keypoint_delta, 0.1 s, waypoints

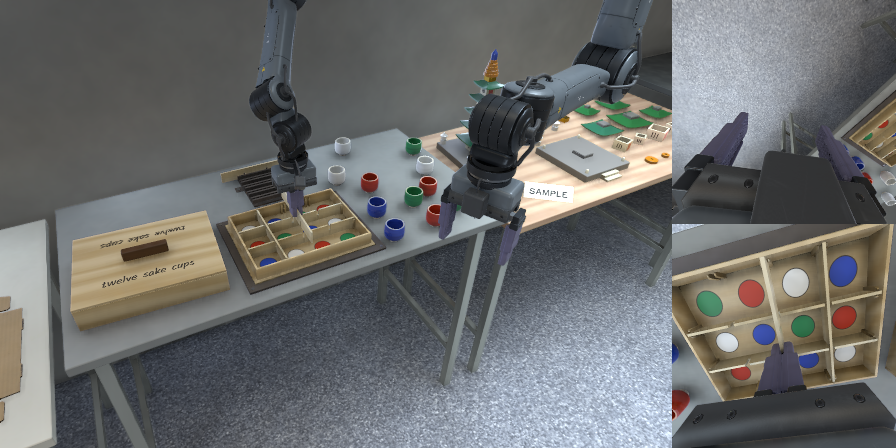R -100 688 957, -1 100 0, -91 0 -41, 3. L 223 502 607, 0 100 0, -78 0 62, 94. Base. Camera 770, 0 61 79, 100 0 0

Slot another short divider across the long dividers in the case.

R503504493494499499503499502 L500500500 B500500500
